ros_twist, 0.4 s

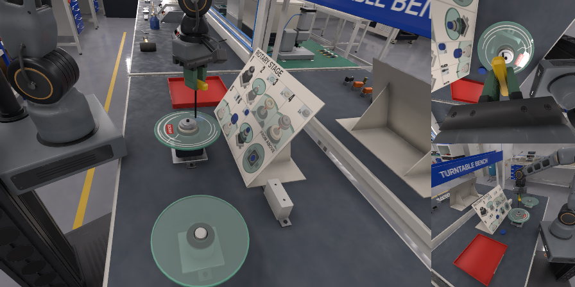R 360 -202 258, 0 -1 -100, -99 -14 0, 17. Base. Camera 51 -678 511, 50 60 -63, 80 -60 6

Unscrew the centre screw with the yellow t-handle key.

twist: {linear: {x: -0.016, y: 0.055, z: -0.005}, angular: {x: 0.00, y: -0.01, z: -0.95}}
gripper: {position: 0.000}
cmd_vel: {linear: {x: 0.000, y: 0.000}, angular: {z: 0.000}}
